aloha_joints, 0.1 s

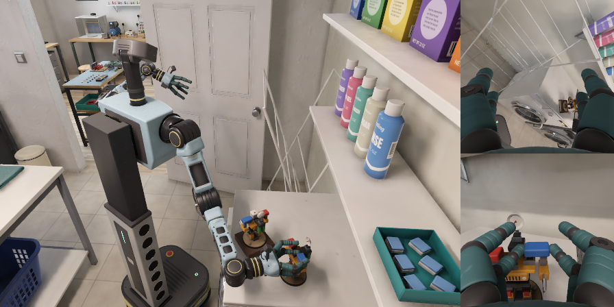R joints -2 23 126 66 81 -86 -3, 60 -753 157, 80 -60 4, -60 -80 0, 55, tips 19 -36 131, 19 36 131, -19 24 134, -19 -25 134. L joints 31 64 -5 131 -81 65 -46, 443 148 413, 45 -74 -49, -31 -65 70, 112, tips 19 66 131, 19 -66 131, -19 -66 131, -19 66 131. Torso joints 798. Base. Camera -555 -969 958, 65 53 -54, 63 -78 -1
[0.535, 1.115, -0.089, 2.278, -1.410, 1.138, -0.800, 1.00, 0.019, 0.066, 0.131, 0.019, -0.066, 0.131, -0.019, -0.066, 0.131, -0.019, 0.066, 0.131, -0.039, 0.401, 2.204, 1.159, 1.417, -1.505, -0.061, 0.49, 0.019, -0.036, 0.131, 0.019, 0.036, 0.131, -0.019, 0.024, 0.134, -0.019, -0.025, 0.134, 0.798, 0.000, 0.000, 0.000]

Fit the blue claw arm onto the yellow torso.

[0.535, 1.115, -0.089, 2.279, -1.410, 1.138, -0.800, 1.00, 0.019, 0.066, 0.131, 0.019, -0.066, 0.132, -0.019, -0.066, 0.131, -0.019, 0.066, 0.131, -0.039, 0.399, 2.206, 1.136, 1.421, -1.501, -0.092, 0.50, 0.019, -0.036, 0.131, 0.019, 0.036, 0.131, -0.019, 0.008, 0.130, -0.019, -0.011, 0.130, 0.798, 0.000, 0.000, 0.001]
